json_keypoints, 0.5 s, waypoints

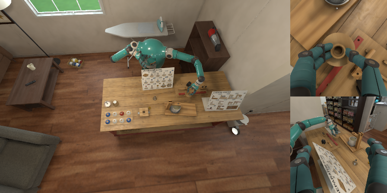R 358 25 1321, 21 93 -29, 98 -21 1, 126, tips 0 -75 146, 12 74 147, -12 74 147. L 437 592 998, 35 -22 -91, -59 -81 -3, 25, tips 0 22 146, 12 -20 147, -12 -20 147. Base. Camera 1238 203 2351, -41 -9 -91, -24 97 1
{"right": {"points": [333.4, -87.0, 1356.2, 286.7, 40.5, 1320.0, 429.5, 9.6, 1321.9], "thumb": [0.0, -74.9, 145.6], "index": [11.5, 73.6, 146.7], "middle": [-11.5, 73.6, 146.7]}, "left": {"points": [394.4, 619.0, 1107.5, 423.4, 574.2, 997.7, 449.7, 610.5, 999.0], "thumb": [0.0, 21.7, 145.7], "index": [11.5, -20.4, 146.7], "middle": [-11.5, -20.2, 146.6]}, "base": [0.0, 0.0, 0.000]}

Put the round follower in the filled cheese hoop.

{"right": {"points": [333.6, -86.5, 1356.0, 286.7, 41.0, 1319.8, 429.6, 10.2, 1321.7]}, "left": {"points": [488.2, 566.8, 1111.2, 521.6, 527.9, 1001.7, 539.4, 552.2, 1002.6], "thumb": [0.0, 7.7, 140.9], "index": [11.5, -9.6, 143.6], "middle": [-11.5, -9.3, 142.8]}, "base": [0.2, -0.4, 0.000]}
